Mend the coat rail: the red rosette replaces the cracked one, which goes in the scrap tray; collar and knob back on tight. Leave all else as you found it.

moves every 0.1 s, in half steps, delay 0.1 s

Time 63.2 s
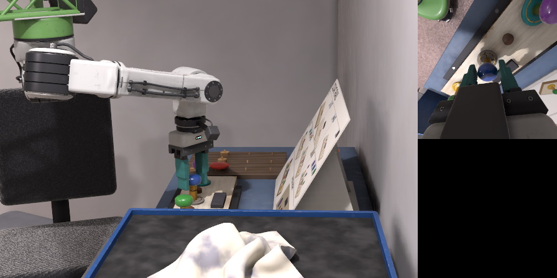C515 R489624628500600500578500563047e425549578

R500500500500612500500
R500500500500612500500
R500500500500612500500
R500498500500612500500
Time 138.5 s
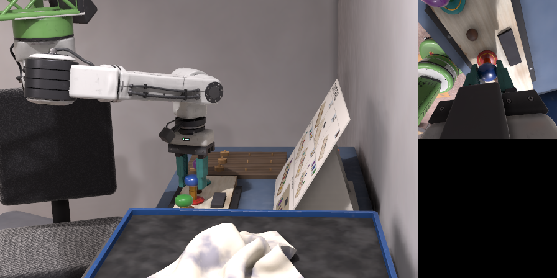C515 R489625628500600500592500460037e425551578

hold
R500500500500476500500
R500500500500434500500
R500498500500402500500
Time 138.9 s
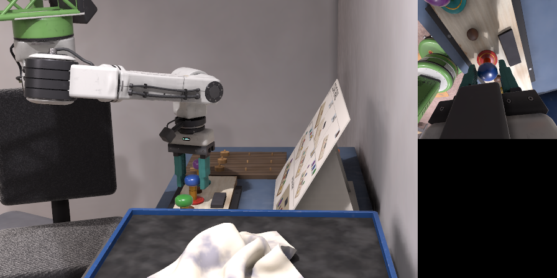C515 R489625628500600500594500465046e425551578

R500498500500390500500
R500500500500388500500
R500500500500388498500
R500500500500390498500
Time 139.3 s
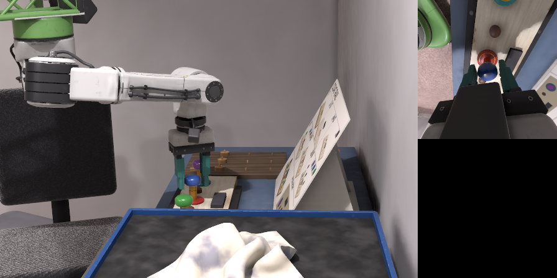C515 R489625628500600500592500538046e425553577

R500500500500390500500
R500500500500388500500
R500498500500388500500e497516497
R498498500500390500500
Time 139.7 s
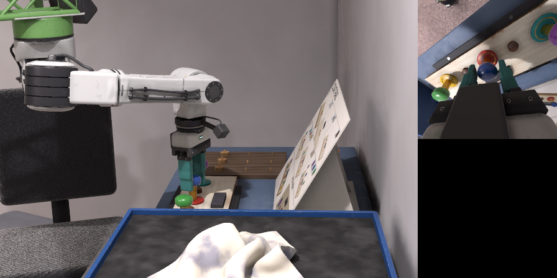C515 R489625628500600500537500593046e425554577

R500500500500390500500
R500500498500388500500
R500500500500388500500
R500500500500390500500
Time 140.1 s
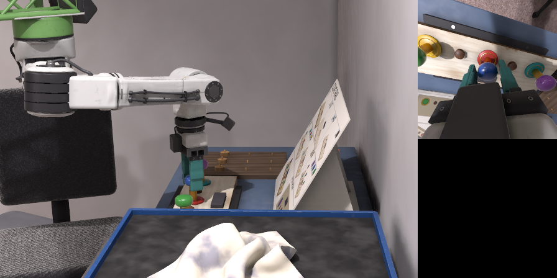C515 R489625628500600500459500591046e425557577

R500500500500390500500
R500498500500388500500
R500498500500388500500
R500500500500388500500
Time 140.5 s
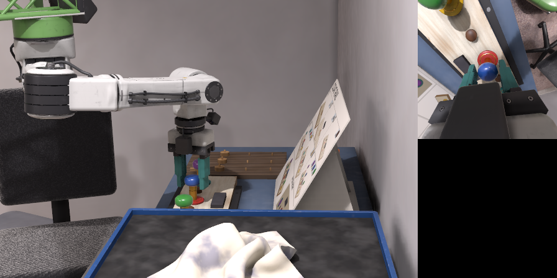C515 R489625628500600500406500534046e425558577

R500500500500390500500
R500500500500390500500e500510500
R498500500500388500500
R498500500500388500500
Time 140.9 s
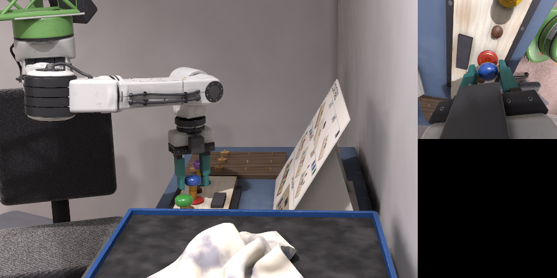C515 R489625628500600500406500466046e425559577

R500498500500390500500
R502500500500390500500
R500498500500388500500
R500498500500412500500
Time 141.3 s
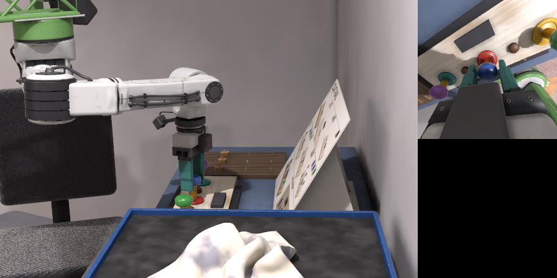C515 R489625628500600500468500405046e425560576

R500500500500456500500
R500500500500488500500
hold
R498500500500500500460
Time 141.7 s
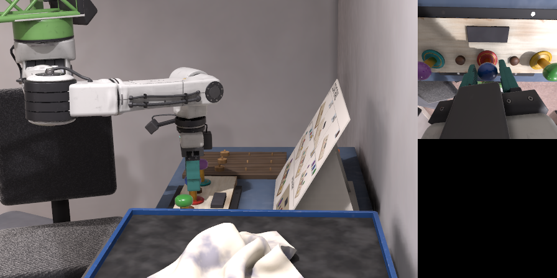C515 R489625628500600500508500400046e425561576

R500500500500500500460
R500500500500500500460
hold
R500500500500500500460
R500500500500500500463
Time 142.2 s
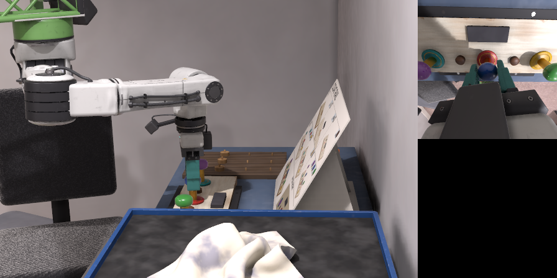C515 R489625628500600500508500400037e425561576

hold
hold
R500500500500524500500
R500500500500566500500
R500500500500598500500
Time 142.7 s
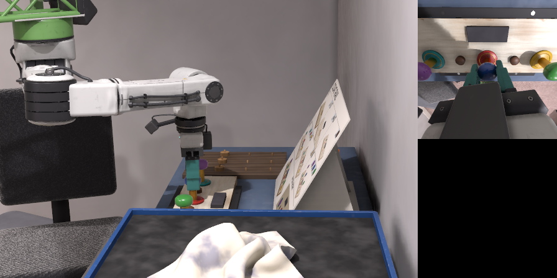C515 R489625628500600500502500400036e425560576

R500500500500610500500e502500501
R500498500500612500500
R500498500500612500500
R500498500500612500500
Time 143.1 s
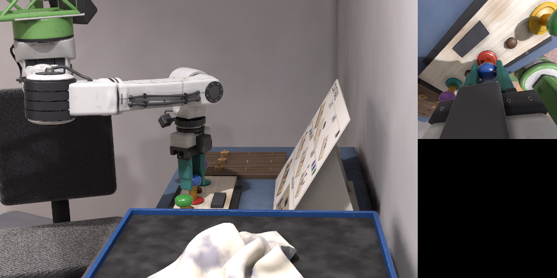C515 R489625628500600500442500419036e424560576

R500498500500612500500
R500498500500612500500
R500498500500610500500
R500498500500610500500e502500501
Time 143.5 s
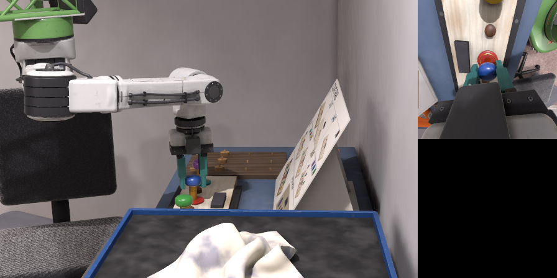C515 R489625628500600500400500496036e425558577

R500498500500612500500
R500498500500612500500
R500498500500612500500
R500498500500612500500
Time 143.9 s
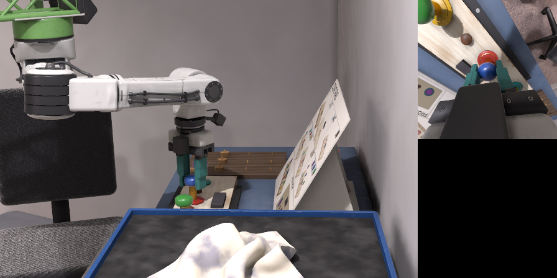C515 R489625628500600500427500568036e425558577

R500498500500612500500
R500498500500610500500
R500498500502610500500
R500498500502612500500e500496502
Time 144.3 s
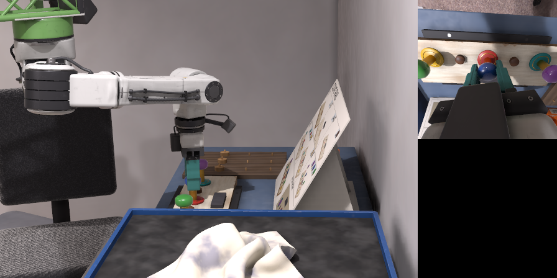C515 R489625628500600500498500600036e425555577

R500498500502612500500
R500498500502612500500
R500498500500612500500
R500498500500612500500e500496500
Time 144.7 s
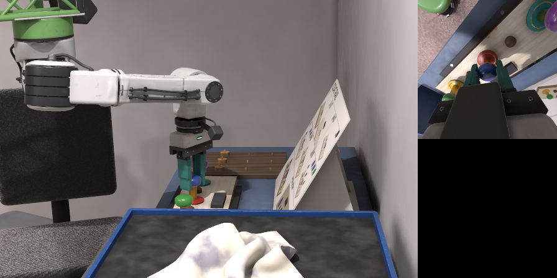C515 R489625628500600500571500571036e425554577

R500498500500612500500
R500498500500610500500
R500498500500610500500
R500498500500588500500
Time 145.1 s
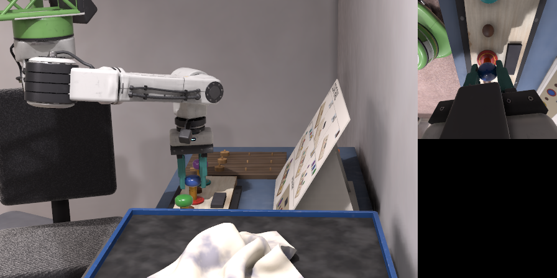C515 R489625628500600500600500498036e425552577

R500498500500546500500
hold
hold
hold
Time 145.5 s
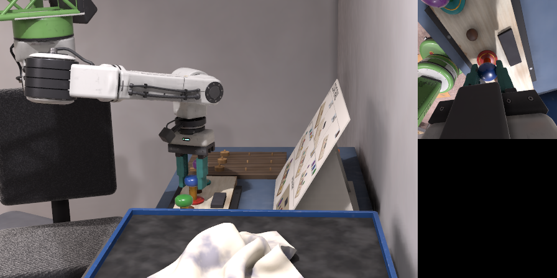C515 R489625628500600500591500459036e425551578

R500498500500500498511
hold
hold
hold
hold
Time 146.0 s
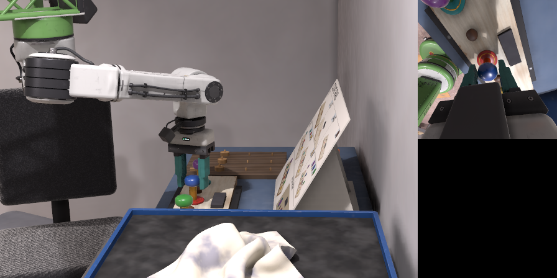C515 R489625628500600500591500459047e425551578

hold
R500498500500476500500
R500498500500432500500
R500500500500400500500
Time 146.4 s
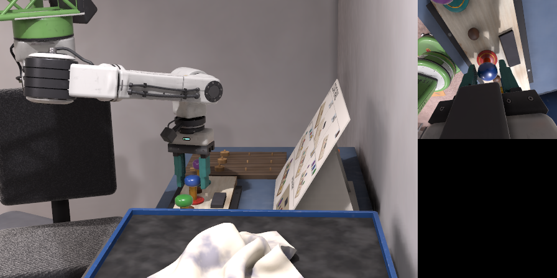C515 R489624628500600500596500471047e425551578

R500500498500390500500
R500500500500388500500
R500500500500388500500e500516498
R500500500500388500500
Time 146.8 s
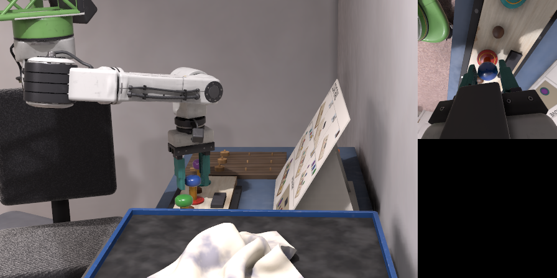C515 R489625628500600500588500548047e425553577

R500500500500388500500
R500498500500388500500
R500500500500388500500
R498500500500388498500
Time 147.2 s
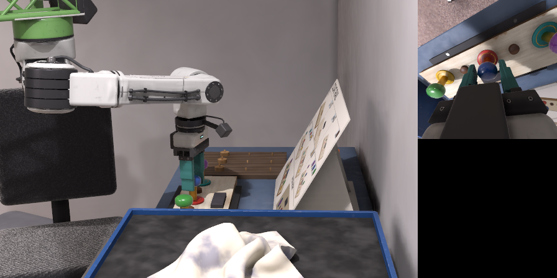C515 R489625628500600500526500596047e425555577

R498500500500388498500
R500498500500388500500
R500498500500386500500
R500500500500386500500
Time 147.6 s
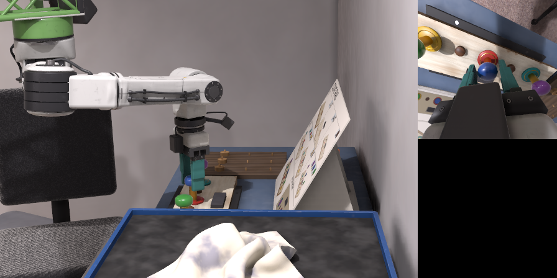C515 R489625628500600500449500586047e425556577

R500500500500388500500
R500500500500388500500e500512498
R500500500500388500500
R500500500500388500500
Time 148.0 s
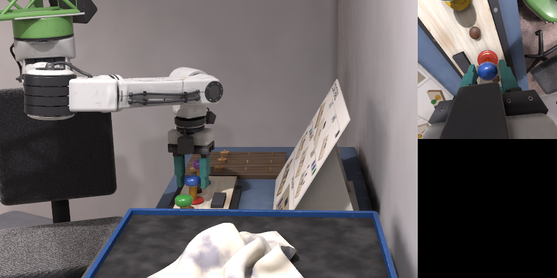C515 R489625628500600500402500521047e425558577

R500500500500388500500
R500498500500388500500
R500500500500388500500
R500500500500388500500e500508500
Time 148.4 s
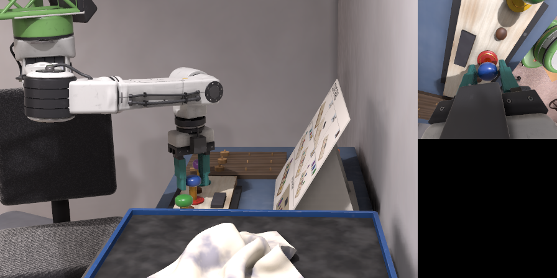C515 R489625628500600500417500444047e425559576

R500500500500388500500
R500498500500388500500
R500498500500388498500
R500500500500412500500
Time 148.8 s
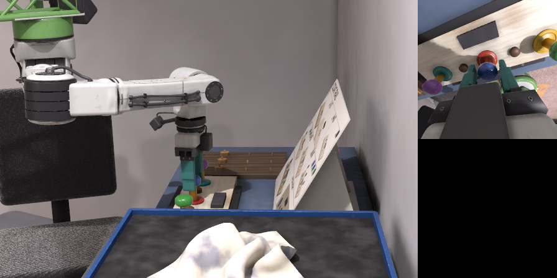C515 R489625628500600500483500401047e425560576

R498500500500454500500
hold
hold
R500500500500502500460
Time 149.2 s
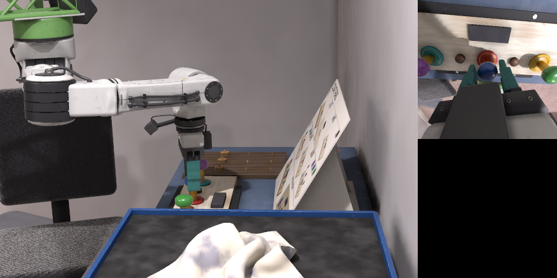C515 R489625628500600500513500401047e424561576

R500500500500500500460
R500498500500500500460
hold
R500500500500500500460
R500500500500500500463
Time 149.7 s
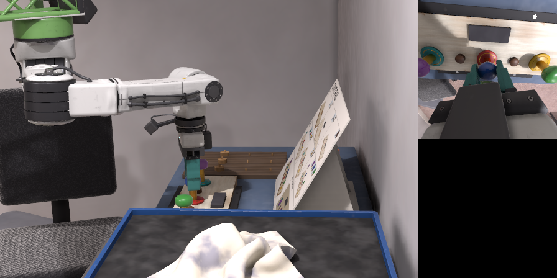C515 R489624628500600500513500401036e424560576

hold
hold
R500500500500524500500
R500500500500568500500
R500500500500602500500
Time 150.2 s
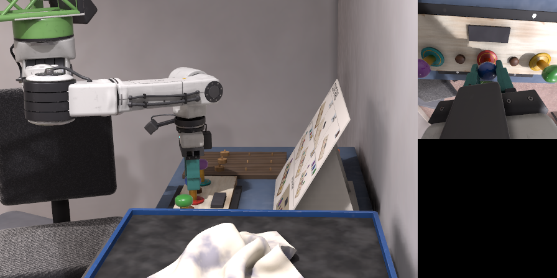C515 R489625628500600500507500400035e424560576

R500500500500612500500e502500501
R500500500500614500500
R500500500500614500500
R500500500500614500500
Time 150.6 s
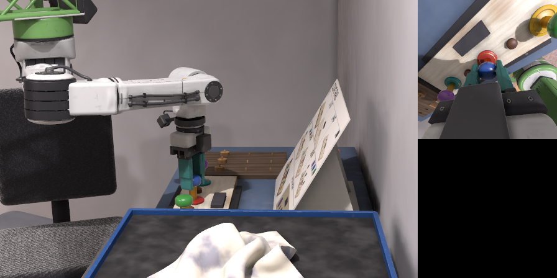C515 R489625628500600500436500423035e424560576

R500500500500614500500
R500500500500614500500
R500500500500614500500
R500500500500614500500e502502501
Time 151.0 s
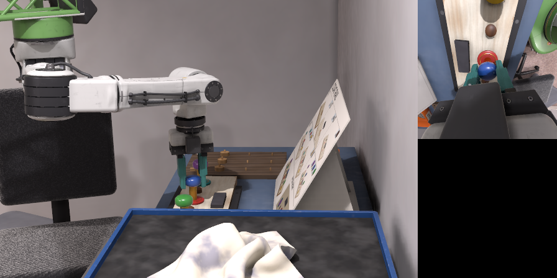C515 R489625628500600500400500494035e425558577

R500500500500614500500
R500500500502614500500
R500500500502614500500
R500500500500614500500
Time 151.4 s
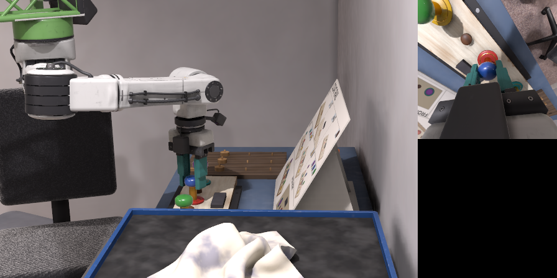C515 R489625628500600500427500569035e425558577

R500500500500614500500
R500500500500614500500
R500500500500614500500
R500500500500614500500e502500500
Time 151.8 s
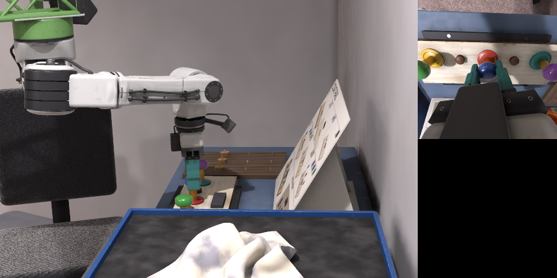C515 R489625628500600500501500600035e425556577

R500500500500614500500
R500500500500614500500
R500498500502614500500
R500498500502608500500
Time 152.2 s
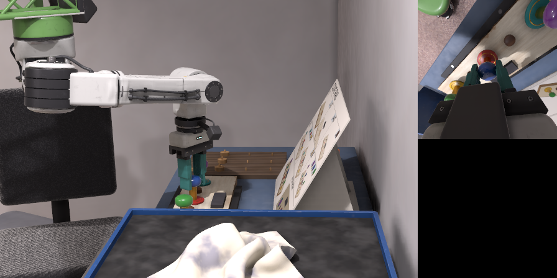C515 R489625628500600500574500568035e425555577

R500498500502598500500
R500498500500588500500
R500498500500578500500
R500498500500566500500
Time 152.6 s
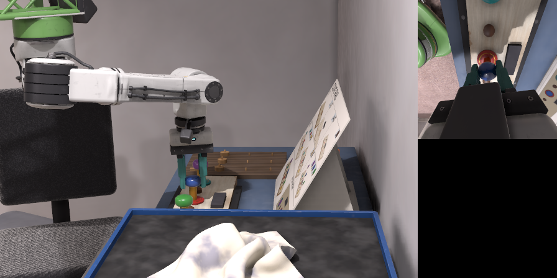C515 R489625628500600500599500511035e425553577

R500498500500554500500
R500498500500538500500
R500498500500520500500
hold
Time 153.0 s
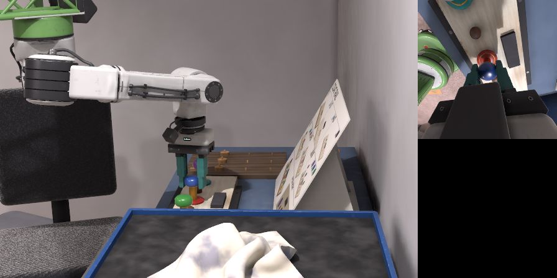C515 R489625628500600500595500468035e425552577

hold
R500498500500506500525
hold
hold
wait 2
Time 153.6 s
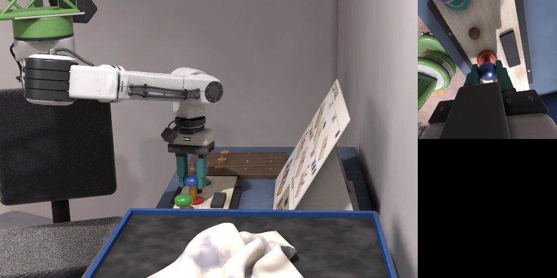C515 R489625628500600500594500466036e425551577

hold
hold
hold
R500498500
R500486500
